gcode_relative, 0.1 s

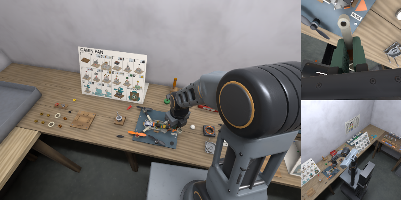R 360 108 134, 0 0 -100, 60 -80 0, 11. Base. Head 8 52. Camera 14 177 748, 61 9 -79, 14 -99 0

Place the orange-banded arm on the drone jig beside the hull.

G91 G1 X0.6 Y-1.0 Z-20.1 A0.0 B0.2 C-0.5 S0.0
M100 (base) -0.1 0.0 0.0
